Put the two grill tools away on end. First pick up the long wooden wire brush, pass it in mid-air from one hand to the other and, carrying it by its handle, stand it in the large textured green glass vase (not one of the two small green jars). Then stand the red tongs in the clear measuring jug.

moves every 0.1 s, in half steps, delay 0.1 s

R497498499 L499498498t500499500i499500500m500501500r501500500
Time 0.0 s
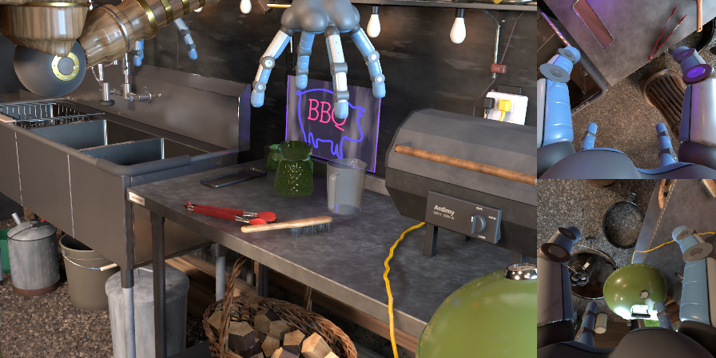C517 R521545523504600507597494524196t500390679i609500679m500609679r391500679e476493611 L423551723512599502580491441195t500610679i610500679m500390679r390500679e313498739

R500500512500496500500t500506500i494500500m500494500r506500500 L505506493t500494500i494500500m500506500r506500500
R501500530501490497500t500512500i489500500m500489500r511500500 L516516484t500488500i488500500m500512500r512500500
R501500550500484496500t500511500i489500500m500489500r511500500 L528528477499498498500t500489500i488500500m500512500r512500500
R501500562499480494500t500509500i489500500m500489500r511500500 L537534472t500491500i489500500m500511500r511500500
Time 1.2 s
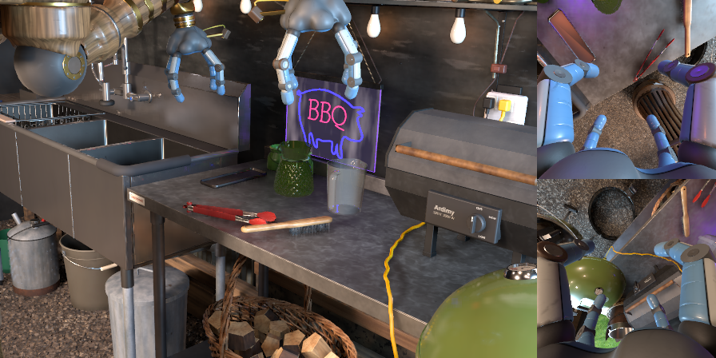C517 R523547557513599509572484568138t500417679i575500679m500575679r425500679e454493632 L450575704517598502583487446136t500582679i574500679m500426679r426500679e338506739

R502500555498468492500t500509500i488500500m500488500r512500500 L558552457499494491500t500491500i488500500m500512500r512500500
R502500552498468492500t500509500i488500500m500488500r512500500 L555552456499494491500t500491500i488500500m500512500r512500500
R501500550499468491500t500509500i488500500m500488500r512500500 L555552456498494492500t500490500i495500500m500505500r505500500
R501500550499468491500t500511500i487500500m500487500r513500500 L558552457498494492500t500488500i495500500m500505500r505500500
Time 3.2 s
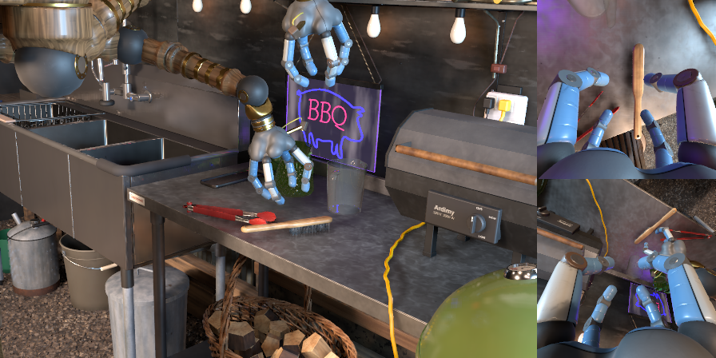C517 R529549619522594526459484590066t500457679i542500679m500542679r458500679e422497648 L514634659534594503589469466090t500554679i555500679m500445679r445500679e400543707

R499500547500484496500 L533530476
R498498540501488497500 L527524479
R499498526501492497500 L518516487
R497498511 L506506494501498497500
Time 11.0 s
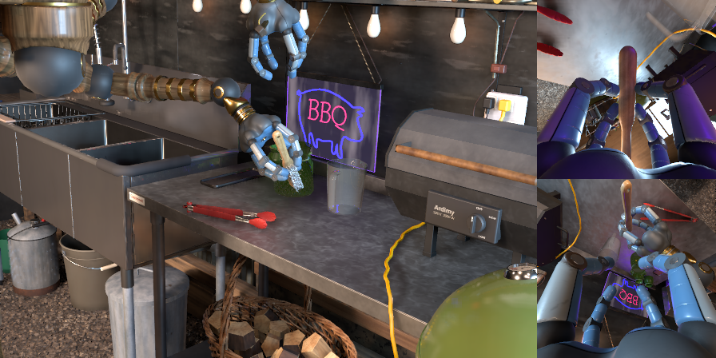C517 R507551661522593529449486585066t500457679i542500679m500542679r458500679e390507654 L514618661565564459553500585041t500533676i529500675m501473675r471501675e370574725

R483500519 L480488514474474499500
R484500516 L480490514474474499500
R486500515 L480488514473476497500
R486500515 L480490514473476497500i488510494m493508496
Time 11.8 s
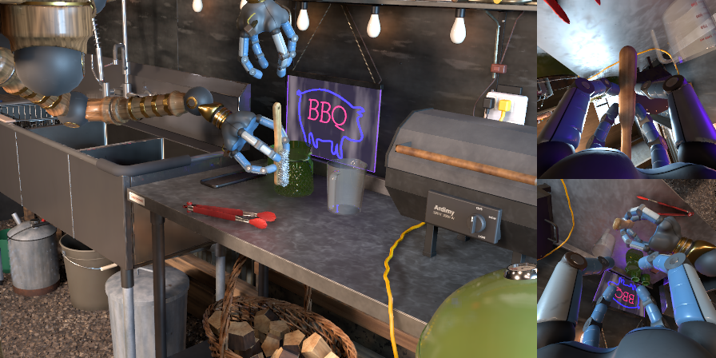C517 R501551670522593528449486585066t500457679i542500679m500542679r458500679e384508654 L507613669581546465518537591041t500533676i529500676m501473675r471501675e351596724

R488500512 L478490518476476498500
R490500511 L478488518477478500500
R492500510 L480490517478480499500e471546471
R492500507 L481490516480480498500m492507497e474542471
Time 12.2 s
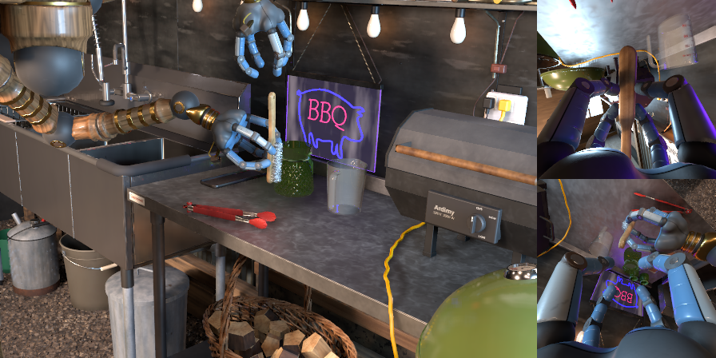C517 R498551673522593528449486585066t500457679i542500679m500542679r458500679e381509654 L502611674588539473502554584041t500533676i529500676m501473675r471501675e342610716

R492498507 L481492516483482498500
R491498508 L480492514487486498500
R491498508 L484492512490490499500
R492500507
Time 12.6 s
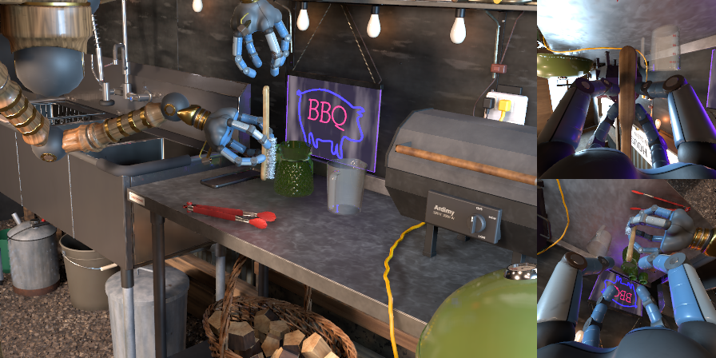C517 R497552676522593528449486585066t500457679i542500679m500542679r458500679e379510654 L498609678592535479493564576041t500533676i529500676m501473675r471501675e336618710

R495500503 L499498498
hold
hold
hold
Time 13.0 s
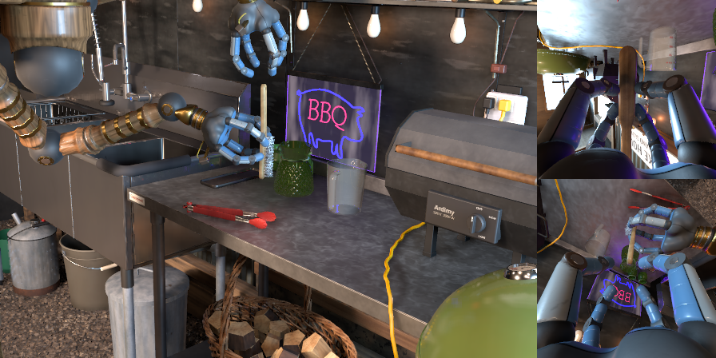C517 R496552677522593528449486585066t500457679i542500679m500542679r458500679e378510654 L497608679592534480491566574041t500533676i529500676m501473675r471501675e335620709

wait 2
R501498495 L503498494
L502500492
L501500495
hold
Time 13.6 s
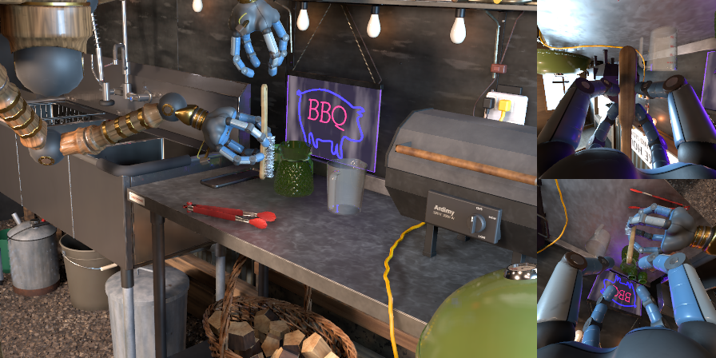C517 R496552677522593528449486585066t500457679i542500679m500542679r458500679e379510654 L497609679592534480491566574041t500533676i529500676m501473675r471501675e336620708

hold
R500502496500502500500
R500520496501504502500 L500498496
R499540498502506503500 Lm491507497
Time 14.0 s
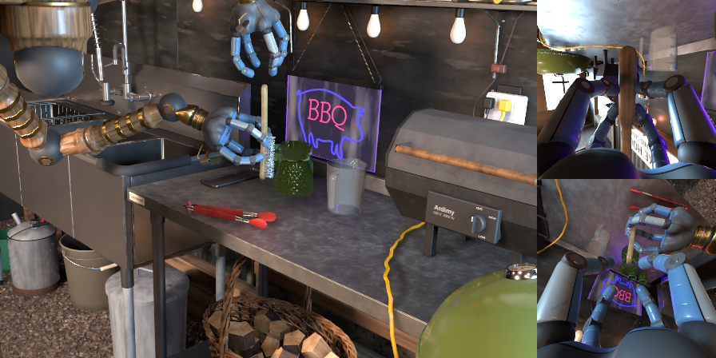C517 R496552677522593528450486585066t500457679i542500679m500542679r458500679e379510654 L497609679592534480491566574041t500533676i529500676m501473675r471501675e336620708

R499552498504510502500
R499556498504510502500t500503500i498500500m500498500r503500500
R499552498501506502500t500504499i496500499m500496499r504500499
R500546500500502500500t500507497i491500497m500491497r510500497
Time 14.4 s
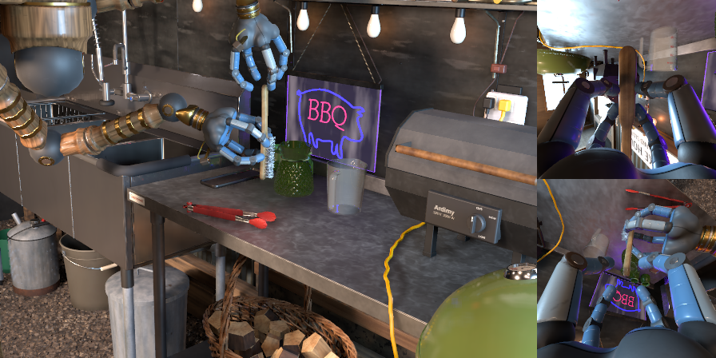C517 R496563677522593529455483588065t500458679i542500679m500542679r458500679e378515655 L497609679592534480491566574041t500533676i529500676m500473675r471501675e336620708

R502538499t500504500i496500500m500496500r504500500
R501530497t500502499i498500499m500498499r503500499
R500516496t500506498i492500497m500492497r508500497
Rt500499501i501500501m500501501r499500501
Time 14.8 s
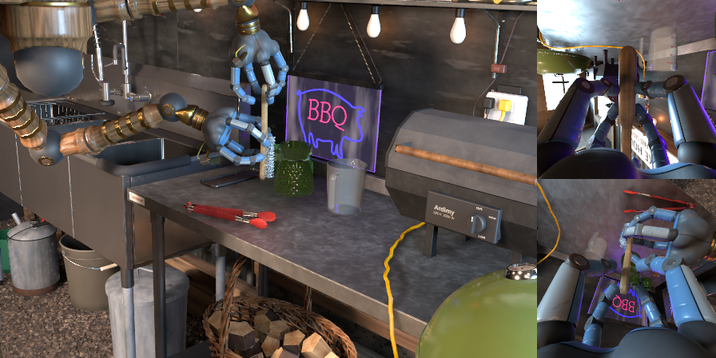C517 R496572678522593528456483588054t500464678i537500678m500537678r464500678e377520656 L497609679592534480491566574041t500533676i529500676m500473675r471501675e336620708

Rt500503499i495500499m500495499r505500499
Rt500497502i504500503m500504503r496500503
Rt500502501i499500502m500499502r501500502
Ri499500502m500499502r501500502
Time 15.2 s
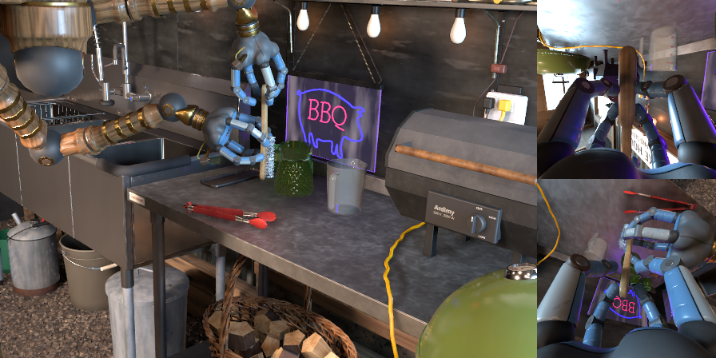C517 R496572678522593528456483588050t500465678i534500678m500534678r467500678e377520656 L497609679592534480491566574041t500533676i529500676m500473675r471501675e336620708

Rt500504500i496500500m500496500r504500500
Rt500505500i495500500m500495500r506500500
Ri495500500m500495500r505500500
Rt500504500i495500500m500495500r505500500
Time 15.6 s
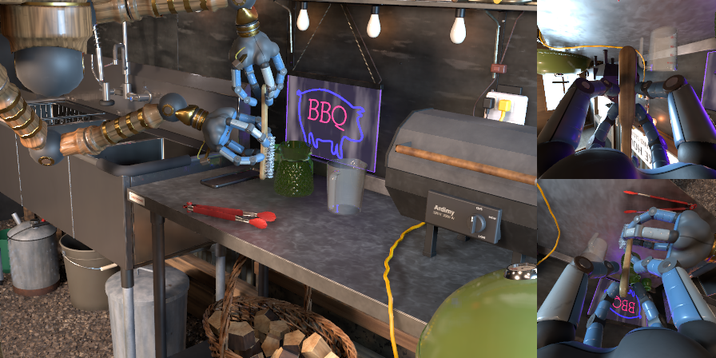C517 R496572678522593528456483588042t500470679i531500679m500531679r471500679e377520656 L497609679592534480491566574041t500533676i529500676m500473675r471501675e336620708

Rt500504500i495500500m500495500r506500500
Rt500504500i495500500m500495500r506500500
Rt500504500i495500500m500495500r506500500
Rt500504500i495500500m500495500r506500500
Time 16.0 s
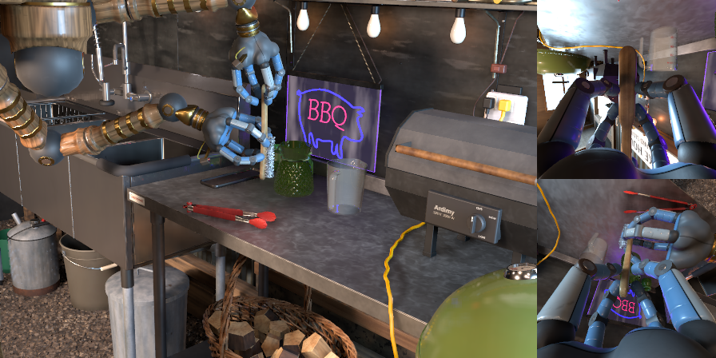C517 R496572678522593528456483588031t500475679i525500679m500525679r477500679e377520656 L497609679592534480491566574041t500533676i529500676m500473675r471501675e336620708

Rt500504501i495500500m500495500r506500500
Rt500505500i494500500m500494500r507500499
Rt500505500i494500500m500494500r501500499
Rt500506500i499500500m500497500
